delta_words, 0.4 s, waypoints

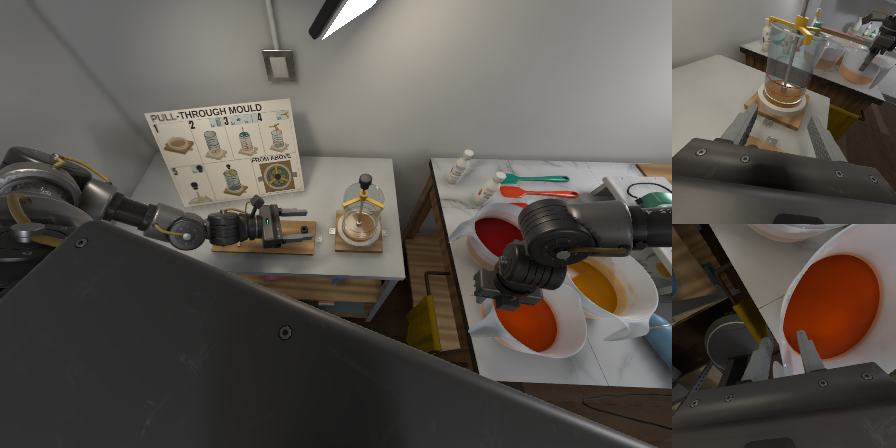R 377 607 147, 18 98 -5, 95 -19 -24, 36. L -86 590 352, 92 31 24, 25 0 -97, 70. Base. Head 21 59. Camera 705, 0 86 51, 100 0 0

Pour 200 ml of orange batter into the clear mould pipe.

R right 3 down 15 near 1 tipaway 0 L right 1 away 1 tipaway 0 B500500500 E500499
